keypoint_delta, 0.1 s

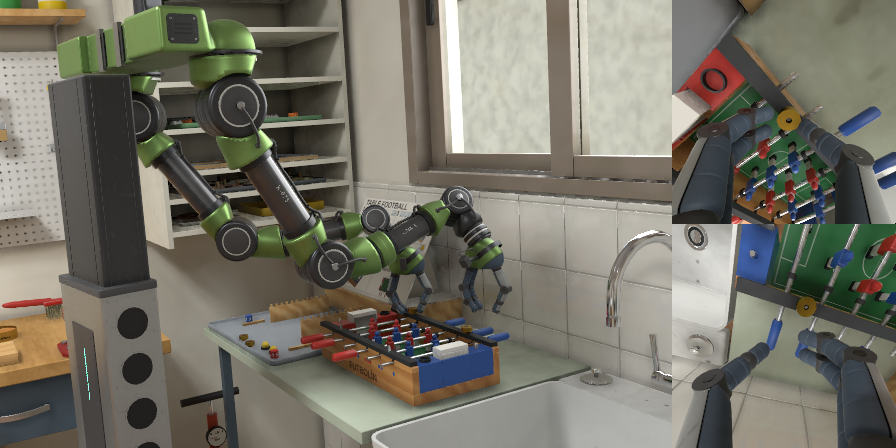R 310 432 1657, 0 100 0, -77 0 64, 31, tips 0 -25 146, 12 24 146, -12 24 147. L 155 472 1841, 3 100 -1, 95 -3 -30, 27, tips 0 24 146, 12 -20 147, -12 -20 147. Base. Camera 589, -1 13 99, 100 7 0

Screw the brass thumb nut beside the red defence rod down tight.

R499499498504501497497501503t500500500i500499500m500500500 L505500493495501502504500500t500497499i500500500m500500500
